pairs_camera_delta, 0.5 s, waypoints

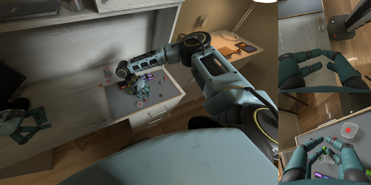R 47 14 589, 56 59 58, -83 40 39, 3, tips 19 -10 131, 19 10 131, -19 10 131, -19 -10 132. L -384 138 385, 41 41 81, 21 83 -52, 0, tips 1 0 133, 19 -13 105, -19 -13 106, -19 12 106. Base. Head -22 57. Camera 562, 0 -54 -84

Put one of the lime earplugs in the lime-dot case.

R: position x=-1 y=-19 z=+22 rotation rx=-0.1 ry=-1.4 rz=+0.8 thumb thumb_x=+0 thumb_y=+0 thumb_z=+0 index index_x=+0 index_y=+0 index_z=-1 middle middle_x=+0 middle_y=-2 middle_z=-1 ring ring_x=+0 ring_y=+2 ring_z=+0 | L: position x=+0 y=+0 z=+0 thumb thumb_x=+0 thumb_y=+0 thumb_z=+1 index index_x=+0 index_y=+0 index_z=+0 middle middle_x=+0 middle_y=+0 middle_z=+0 ring ring_x=+0 ring_y=+0 ring_z=+1 | base forward=+0 left=+0 turn_left=+0.0
